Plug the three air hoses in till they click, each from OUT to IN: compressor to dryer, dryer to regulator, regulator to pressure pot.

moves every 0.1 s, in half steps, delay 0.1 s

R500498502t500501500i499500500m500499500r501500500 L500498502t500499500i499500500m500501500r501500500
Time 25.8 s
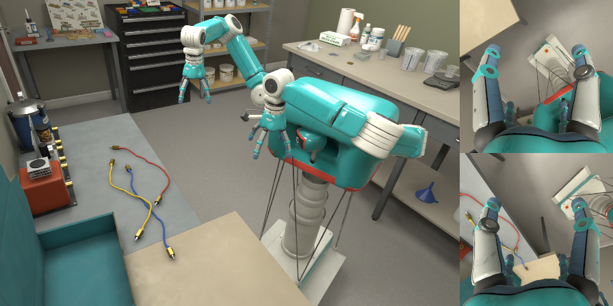C535 R475627521501600500578499437126t500427623i572500623m500572623r428500623e505581587 L541636455499600500423499563126t500573623i573500623m500427623r427500623e598596412

Rt500509500i491500500m500491500r509500500 L506500498500502500500t500491500i491500500m500509500r509500500
Rt500512500i488500500m500488500r512500500 L513502491500504500500t500488500i488500500m500512500r512500500
R502496500t500511500i489500500m500489500r511500500 L525506480500508500500t500489500i489500500m500511500r511500500
Rt500508499i490500499m500490499r510500499 L534510469500514498500t500491500i489500500m500511500r511500500
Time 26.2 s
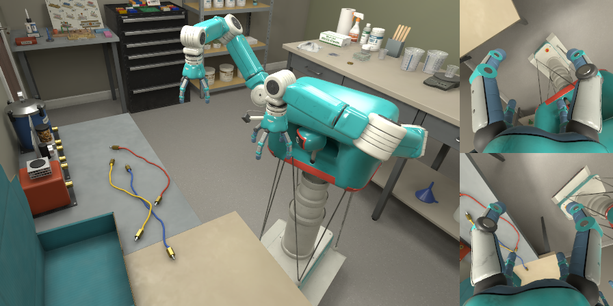C535 R475627521501600500578499437110t500438623i561500624m500561624r439500624e505581587 L544638453499600500425500566110t500562623i562500623m500438623r438500623e601597409

Rt500506500i490500500m500490500r510500500 L545514459500520498500t500494500i489500500m500511500r511500500
Rt500505500i489500500m500489500r511500500 L559518450500524498500t500495500i489500500m500511500r511500500
Rt500506500i488500500m500488500r512500500 L570522439500526496500t500495500i489500500m500511500r511500500
Rt500507500i489500500m500489500r511500500 L577526432500530496500t500494500i489500500m500511500r511500500
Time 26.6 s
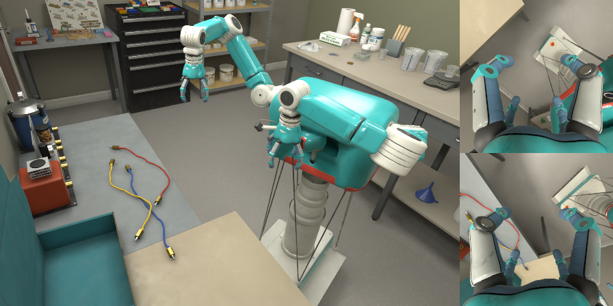C535 R475627521501600500578499437094t500445623i551500623m500551623r449500623e505581587 L554641444501600500435501576093t500555624i551500623m500449623r449500623e608600401

Rt500508500i489500500m500489500r511500500 L581528428500532496500t500493500i489500500m500511500r511500500
Rt500508500i488500500m500488500r512500500 L583528428500534494500t500492500i488500500m500512500r512500500
Rt500508500i488500500m500488500r512500500 L583528428500534494500t500491500i488500500m500512500r512500500e595522457
Rt500508500i489500500m500489500r511500500 L583528428498532496500t500491500i489500500m500511500r511500500e604506468
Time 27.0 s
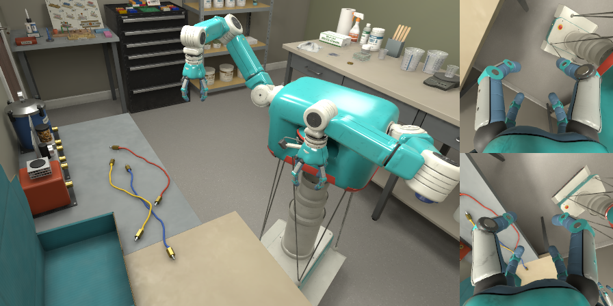C535 R475627521501600500578499437071t500454623i538500624m500538624r462500624e505581587 L571648428504600499456503590072t500547624i539500624m500461624r461500624e625607388

Rt500511500i494500500m500494500r506500500 L583528428498532496500t500489500i494500500m500506500r506500500e607506476
Rt500512500i496500500m500496500r504500500 L583528430500534496500t500488500i495500500m500505500r505500500
Rt500504499i497500499m500497499r503500499 L583528428498534496500t500498499i496500499m500504499r504500499
Rt500510497i483500494m500483494r517500494 L581526428498534496500t500489497i482500494m500518494r518500494
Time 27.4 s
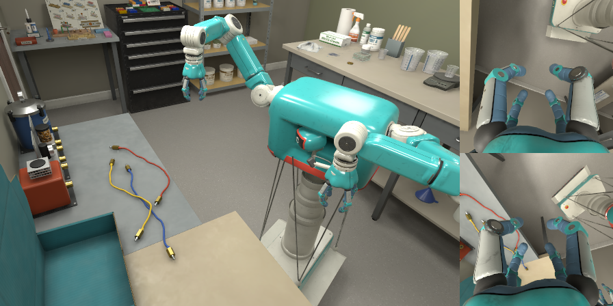C535 R475627521501600500578499437051t500466623i530500623m500530623r470500623e505581587 L589655411505600497480504598051t500534624i530500624m500470624r470500624e649610382

Rt500504500i499500500m500499500r501500500 L581528428498534496500t500495500i499500500m500501500r501500500
Rt500510498i489500496m500489496r511500496 L583528428498532496500t500489498i489500496m500511496r511500496
Rt500517494i482500491m500482491r518500491 L583528428498532496500t500500501i508500502m500492502r492500502
Rt500499501i506500502m500506502r494500502 L583528430498534498500e597500535
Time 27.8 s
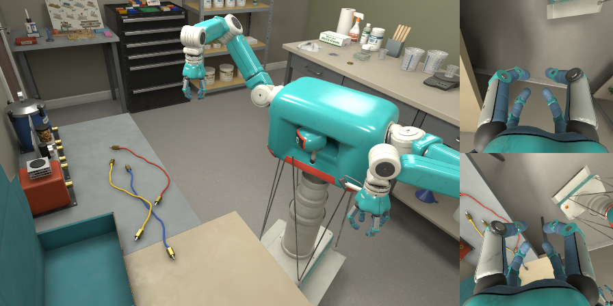C535 R475627521501600500578499437034t500474622i521500621m500521621r479500621e505581587 L607661395507600493504507600034t500526622i521500621m500479621r479500621e672614383

L577524432496532498500e587492540
Ri516500506m500516506r484500506 L570522439496530498500
L560520448498526498500
L549516458498520498500
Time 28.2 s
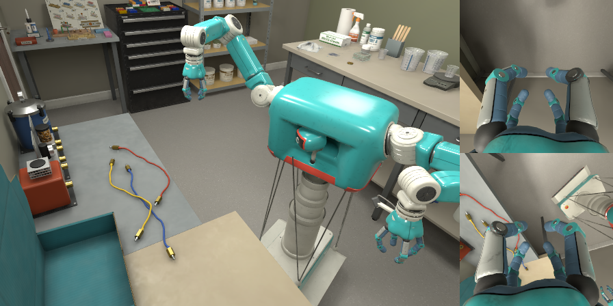C535 R475627521501600500578499437042t500472623i527500623m500527623r473500623e505581587 L623667380506599489527509596044t500529623i528500623m500472623r472500623e691614391

L538510469498514498500
L525506480498510500500
L513502489500506500500
L506500496
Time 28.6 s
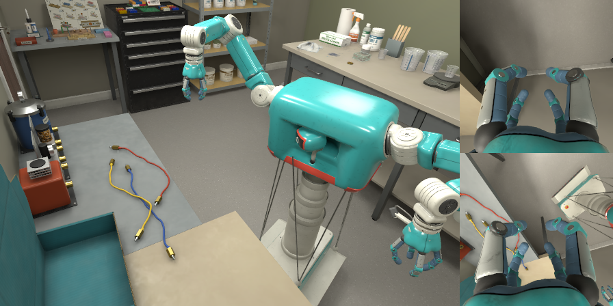C535 R475627521501600500578499437044t500471623i529500623m500529623r471500623e505581587 L630670374505599488537510592044t500529623i529500623m500471623r471500623e698613396

hold
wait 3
L500496502
R502496502
L500496502
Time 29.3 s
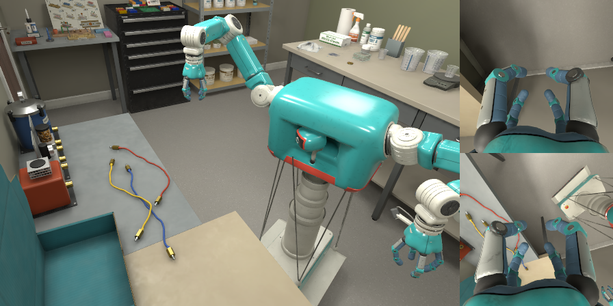C535 R475627521501600500578499437044t500471623i529500623m500529623r471500623e505581587 L631670374505599488537509592044t500529623i529500623m500471623r471500623e699613397

hold
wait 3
R502496500498500500500
R502496496496502500500
R504496494494504498500
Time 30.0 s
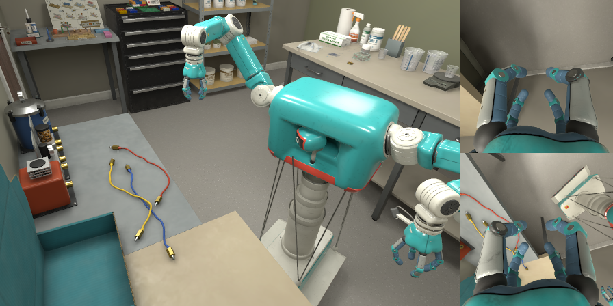C535 R475627521501600500578499437044t500471623i529500623m500529623r471500623e505581587 L631670374505599488537509592044t500529623i529500623m500471623r471500623e699613397

R505494492492504499500e490512507
R507492489490506499500e487516511
R509490485488508497500e487518511
R511488483486508495500e487520509
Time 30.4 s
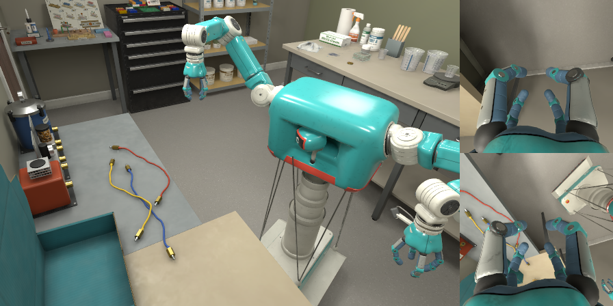C535 R476626518502600493575494434044t500471623i529500623m500529623r471500623e503584589 L631670374505599488537509592044t500529623i529500623m500471623r471500623e699612397

R513488481484508495500e485522511
R515486479481508493500e483524511
R518482475479510491500e481528509
R520478470477510490500e478530506
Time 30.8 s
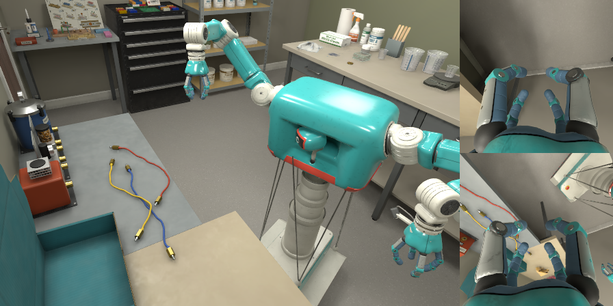C535 R479624514505598482571484431044t500471623i529500623m500529623r471500623e500588591 L631670374505599488537509592044t500529623i529500623m500471623r471500623e699612397

R524476468477510490500e474532504 L500496500
R528472468477510488500e472534500
R534468467477508484500e470534496
R540464465477508482500e467534492
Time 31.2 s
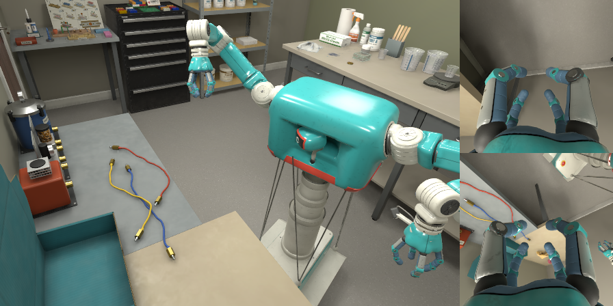C535 R484619507510593465563466430044t500471623i529500623m500529623r471500623e495595591 L631669374505599488537509592044t500529623i529500623m500471623r471500623e699612397

R544460465476506480500e467534486
R550456464476504478500e465532481
R556452466478504476500e464530473
R564448467480502475500e463524465
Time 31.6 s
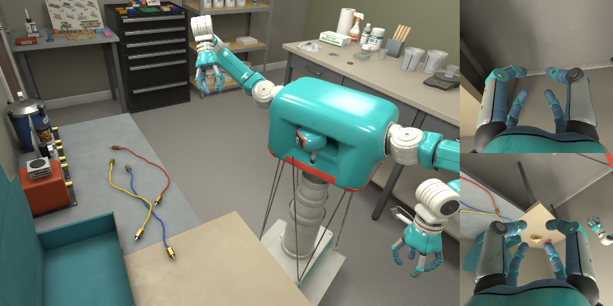C535 R494610498522583448553445435044t500471623i529500623m500529623r471500623e487602588 L631670374505599488537509592044t500529623i529500623m500471623r471500623e699613397

R568446473484498475500e465518458
R570450475487494481500e464514450
R564464475489492491500e466512442
R558486466492486503500
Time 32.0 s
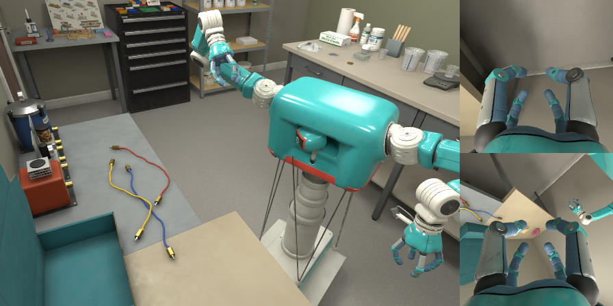C535 R509599491536571439543430443044t500471623i529500623m500529623r471500623e479607579 L631669374505599488537509592044t500529623i529500623m500471623r471500623e699612397

R554514448495476508500
R557544432498464498500
R567564429502456478500
R577572434505454458500e471572410
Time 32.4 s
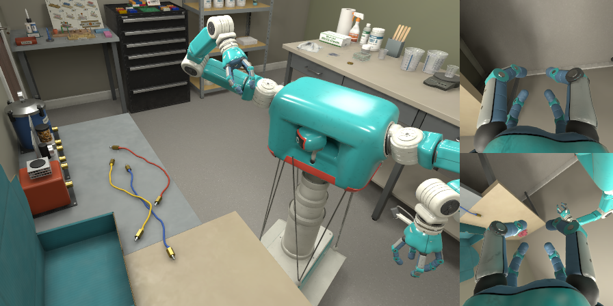C535 R524604478550568446553427456044t500471623i529500623m500529623r471500623e469613555 L631670374505599488537509592044t500529623i529500623m500471623r471500623e699612397

R584568442504456446500e480584415
R589560451504460438500e490602419
R589548459505466431500e500614422
R582528464512474419500e511612437
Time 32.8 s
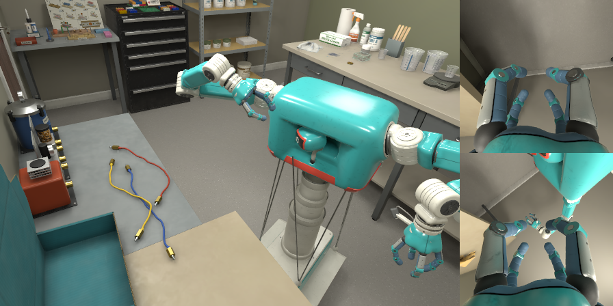C535 R541617468583545467534412467044t500471623i529500623m500529623r471500623e467628540 L631670374505599488537509592044t500529623i529500623m500471623r471500623e699613397

R550498464522488414500e514588465
R505476462529504424500e509550491
R471472454532512438500e503524508
R450476445534518443500e499510516
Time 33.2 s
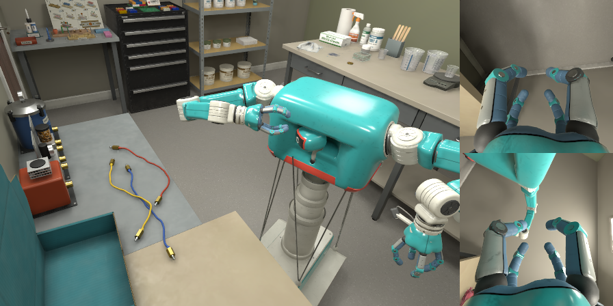C535 R551616458596487476477415453044t500471623i529500623m500529623r471500623e469647532 L631670374505599488537509592044t500529623i529500623m500471623r471500623e699612397

R437486434538524447500e499506516
R431500429540526449500e499506514
R428518423543528451500e501508508
R436536414549528452500e504510494
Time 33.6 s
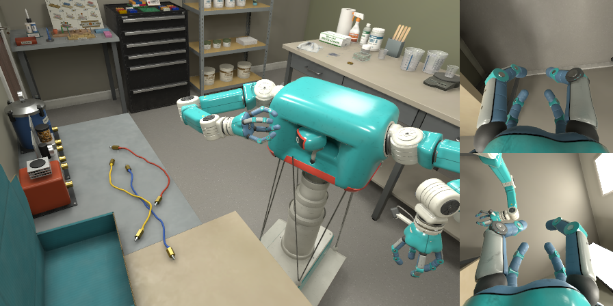C535 R538615445582464456443442441044t500471623i529500623m500529623r471500623e469648534 L631669374505599488537509592044t500529623i529500623m500471623r471500623e699612397

R469554398561520453500e508514467
R530570386573508455500e521518424
R594580391579496462500
R640584416578486474500
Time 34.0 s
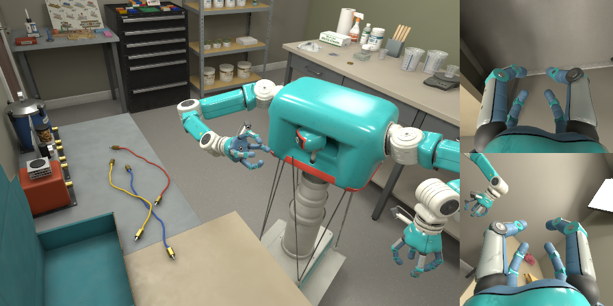C535 R535630419560470426423502436044t500471623i529500623m500529623r471500623e473652521 L631669374505599488537509592044t500529623i529500623m500471623r471500623e699612397

R662590442577482486500
R662596464576482499500
R635600478573488511500e557480406
R587596482566498523500e551476426
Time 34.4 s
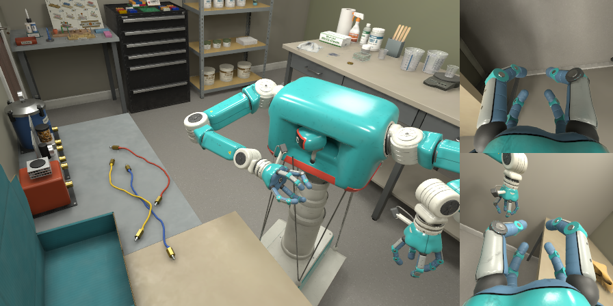C535 R564649408567503426432541439044t500471623i529500623m500529623r471500623e482652503 L631670374505599488537509592044t500529623i529500623m500471623r471500623e699612397

R537586479556506532500e540468443
R496572476549510537500e533458454
R470558478545514539500e525454464
R457546485541514539500e526456468
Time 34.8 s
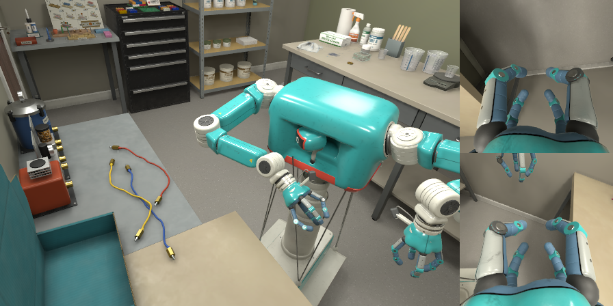C535 R574670404560548436421548462044t500471623i529500623m500529623r471500623e491645489 L631670374505599488537509592044t500529623i529500623m500471623r471500623e699612397

R453536493539514537500e524458472
R452524501539512535500e526460474
R452514507536510531500
R457506513534510530500
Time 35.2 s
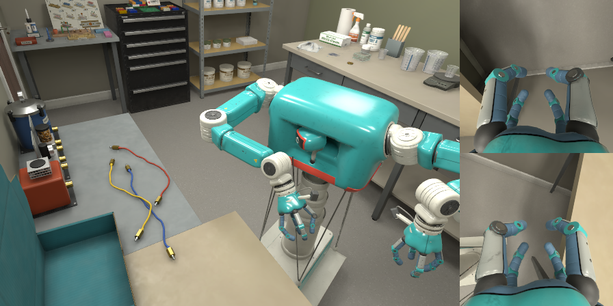C535 R564679402536579451407532483044t500471623i529500623m500529623r471500623e497636483 L631670374505599488537509592044t500529623i529500623m500471623r471500623e699612397

R461500519534510528500
R463492521532508526500
R468488522530506522500
R472484524528506520500
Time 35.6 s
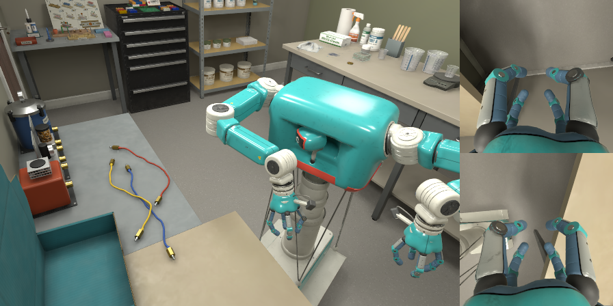C535 R553680407513596475401513496044t500471623i529500623m500529623r471500623e503626478 L631670374505599488537509592044t500529623i529500623m500471623r471500623e699612397

R476480526525506518500
R480478526523504516500
R484478523521502513500
R485478519519504511500
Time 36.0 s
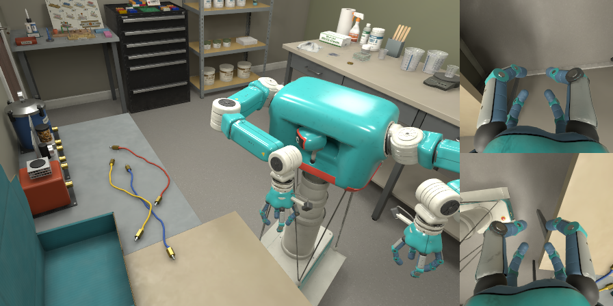C535 R548677412501600491400501500044t500471623i529500623m500529623r471500623e506622477 L631670374505599488537509592044t500529623i529500623m500471623r471500623e699612397

R487476519517504511500
R491478517515502509500
R493482515513502507500
R495486512508502505500
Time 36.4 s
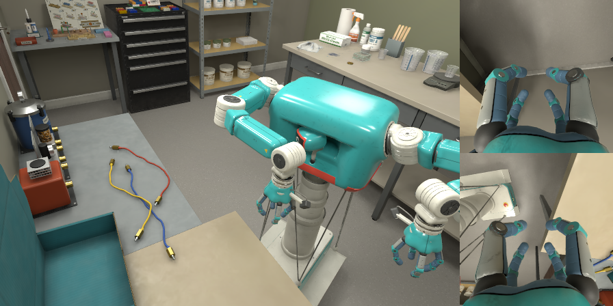C535 R545672416494600504400494502044t500471623i529500623m500529623r471500623e509618475 L631670374505599488537509592044t500529623i529500623m500471623r471500623e699612397

R497488510506500504500
R498490506504500502500
R500494504502500502500
hold
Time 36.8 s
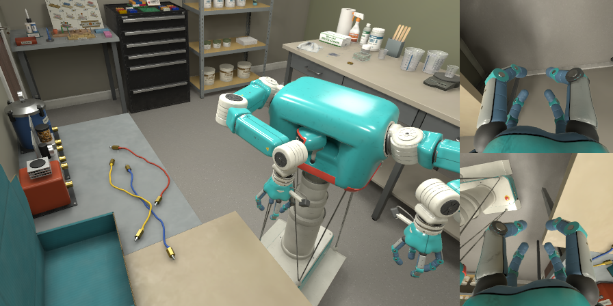C535 R544670418491599509400491502044t500471623i529500623m500529623r471500623e510617475 L631670374505599488537509592044t500529623i529500623m500471623r471500623e699612397

hold
hold
B499500497
B497500492
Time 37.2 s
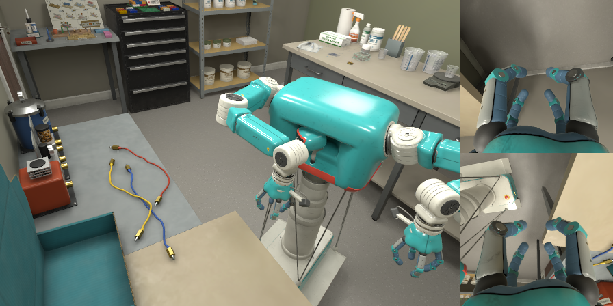C535 R544670418491599510401490502044t500471623i529500623m500529623r471500623e511617475 L631670374505599488537509592044t500529623i529500623m500471623r471500623e699612397

B494500483
B491500475
B489499468
R500496502 L500498502 B487498461
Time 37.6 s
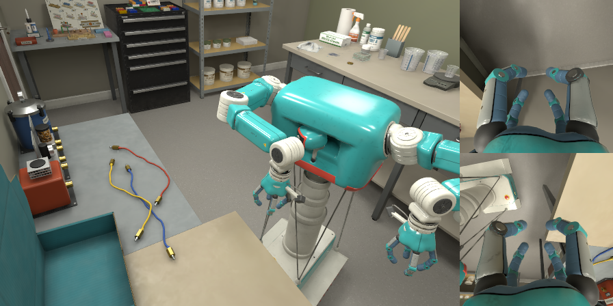C535 R542670424491599510401490507044t500471623i529500623m500529623r471500623e511617480 L626669375505599488542509590044t500529623i529500623m500471623r471500623e696612395

L498498500 B484497453
B482496444
B480495434
R498498502 B478494424
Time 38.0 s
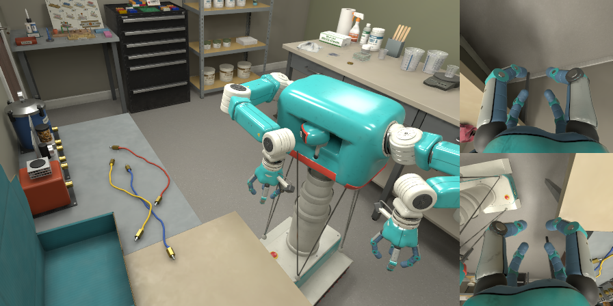C535 R538670436492599511402490518044t500471623i529500623m500529623r471500623e514616495 L617669378503599487551509585044t500529623i529500623m500471623r471500623e688612390

L498498500 B476494414
R498498502500502500500 L496498500500502500500 B475493405
B473492399
B471490395
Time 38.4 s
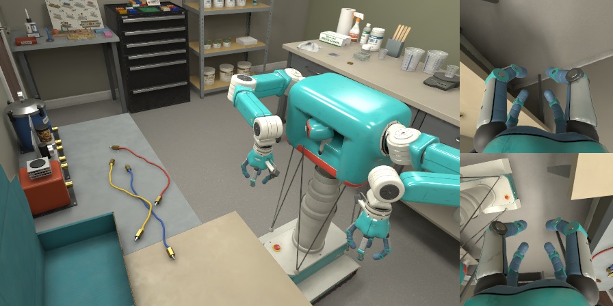C535 R533670456494599512407490536044t500471623i529500623m500529623r471500623e520617517 L600669385501599487566509574044t500529623i529500623m500471623r471500623e674613384

B470488393
B470486392
L500498502 B470485390
B470483389
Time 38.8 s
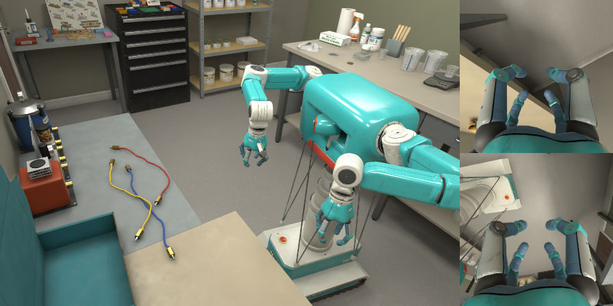C535 R532670483498599513418490557044t500471623i529500623m500529623r471500623e533617544 L580669397498599487582509556044t500529623i529500623m500471623r471500623e652613379

R500498502 B471481389
B472478390
B474477391
B476475393
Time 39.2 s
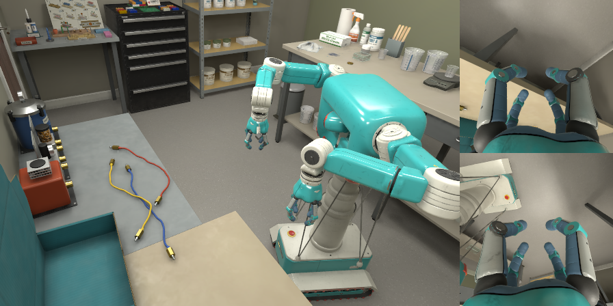C535 R538670513501599513437490577044t500471623i529500623m500529623r471500623e559617575 L561669418494599488594509532044t500529623i529500623m500471623r471500623e623613381

B477474395
B477472397
B478470402
B480468408
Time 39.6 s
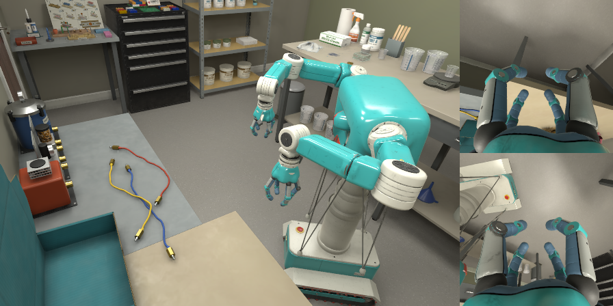C535 R546670533504599513453490588044t500471623i529500623m500529623r471500623e576617588 L550669435492599489599509513044t500529623i529500623m500471623r471500623e606613386

B481466412
B482465417
B484463423
B486461429
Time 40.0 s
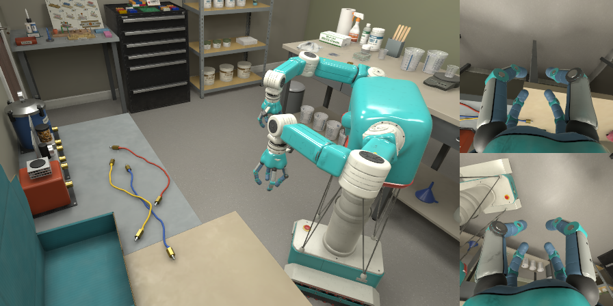C535 R556670548506599512469490595044t500471623i529500623m500529623r471500623e596617598 L544669451490599491599509496044t500529623i529500623m500471623r471500623e589613394

R498498498 B488460435
L502498498 B490459443
L502498498 B492458450
B494457458
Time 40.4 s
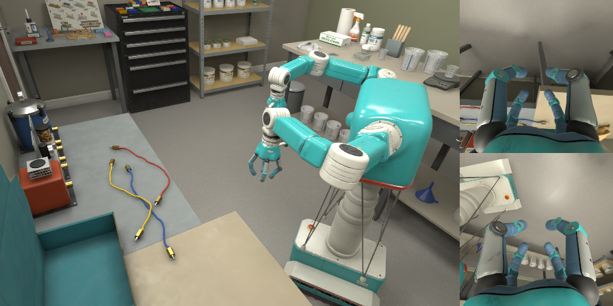C535 R562670557507599511479490597044t500471623i529500623m500529623r471500623e608617602 L540670462490599492599509486044t500529623i529500623m500471623r471500623e579613400

L500498500 B496455472
hold
R502498496500498500500 L502498496500498500500
hold
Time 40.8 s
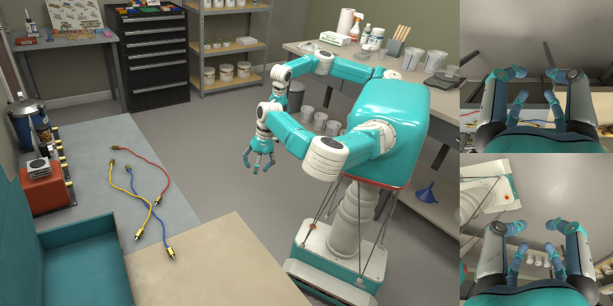C535 R565670564508599511486490599044t500471623i529500623m500529623r471500623e616617606 L536670471489599493597509479044t500529623i529500623m500471623r471500623e569612408

hold
hold
hold
hold
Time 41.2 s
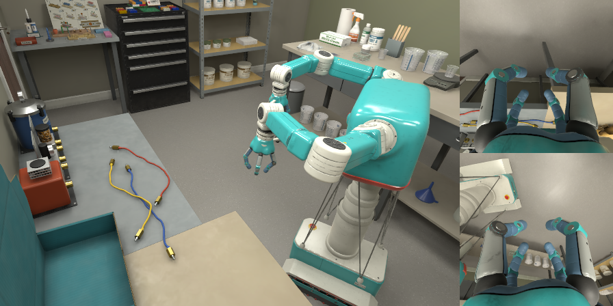C535 R565670563508599511484490598044t500471623i529500623m500529623r471500623e615617606 L536670469489599492598509480044t500529623i529500623m500471623r471500623e571612406

hold
hold
B501500501
B504500503
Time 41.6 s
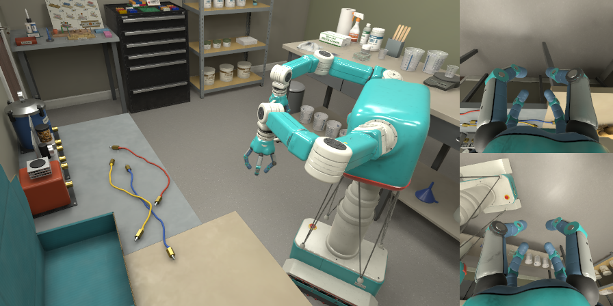C535 R565670563508599511484490598044t500471623i529500623m500529623r471500623e615617606 L536670469489599492598509480044t500529623i529500623m500471623r471500623e571612406

B510500501
B516501506
B522501524
R502496494 L502498494 B528502533
